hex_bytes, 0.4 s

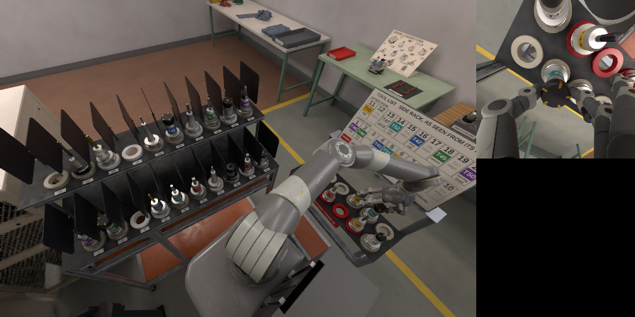R 693 883 388, 0 100 0, -90 0 43, 43, tips 0 -34 176, 30 101 174, 0 32 178, -30 102 173. Base. Head -40 52. Camera 1841, 0 79 62, 100 0 0

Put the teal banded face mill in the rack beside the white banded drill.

8027FB790800800800D118008008008007AF8258008008008007B9822800800800800800
